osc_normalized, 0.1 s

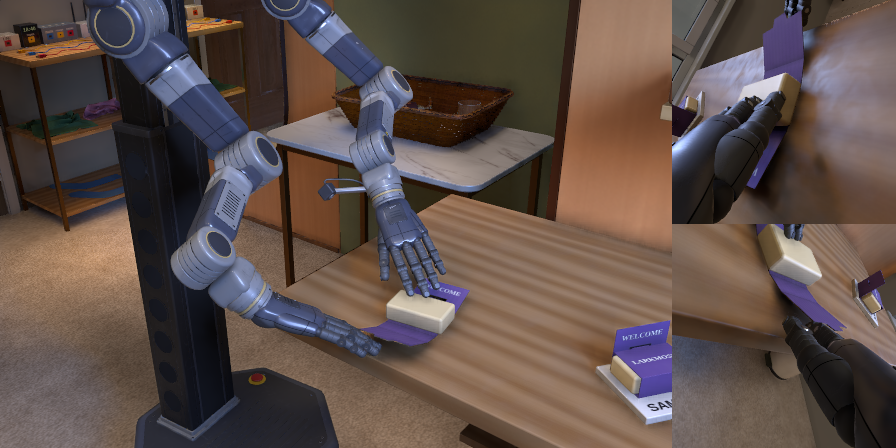R 478 -307 -7, 19 -7 -98, 69 72 9, 30, tips 55 104 75, 27 143 97, 4 154 102, -18 145 97, -40 123 85. L 482 -18 9, 19 7 -98, -70 71 -9, 30, tips 56 -104 74, 27 -144 96, 4 -154 101, -18 -145 98, -40 -120 88. Base. Camera 993 -976 624, -51 75 -42, 83 55 -3

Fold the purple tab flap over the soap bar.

[0.001, 0.054, 0.082, 0.000, 0.000, 0.000, 0.38, 0.000, 0.000, 0.000, 0.000, 0.000, 0.000, 0.000, 0.000, 0.000, 0.000, 0.000, 0.000, 0.000, 0.000, 0.000, 0.000, 0.000, 0.000, 0.000, 0.000, 0.000, 0.39, 0.000, 0.000, 0.000, 0.000, 0.003, 0.009, 0.006, -0.005, -0.005, 0.000, 0.000, 0.000, 0.000, 0.000, 0.000, 0.000, 0.000, 0.000]
